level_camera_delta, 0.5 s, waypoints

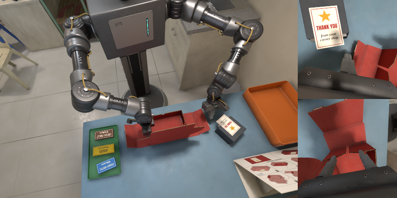R -62 875 282, 1 100 -1, -17 1 99, 69. L 328 878 358, 8 92 -37, -96 -2 -27, 0. Base. Camera 1717, -5 87 49, 100 6 0

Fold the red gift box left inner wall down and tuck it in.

R499509499501500500501 L510557490497510496500 B500500500
